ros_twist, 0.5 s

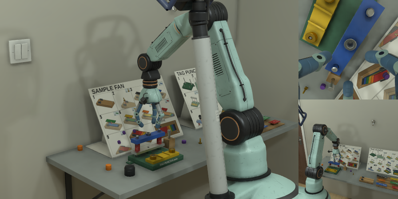R 397 -14 138, -3 0 -100, 100 -3 -3, 59, tips 0 -37 147, 33 19 147, -32 19 147. Base. Camera -838 1209 685, 69 -68 -25, -70 -71 0

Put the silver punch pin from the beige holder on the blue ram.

twist: {linear: {x: 0.022, y: -0.206, z: -0.033}, angular: {x: 0.00, y: -0.06, z: 0.00}}
gripper: {position: 0.059}
thumb: {thumb_x: 0.000, thumb_y: 0.000, thumb_z: 0.000}
index: {index_x: 0.000, index_y: 0.000, index_z: 0.000}
middle: {middle_x: 0.000, middle_y: 0.000, middle_z: 0.000}
cmd_vel: {linear: {x: 0.000, y: 0.000}, angular: {z: 0.000}}
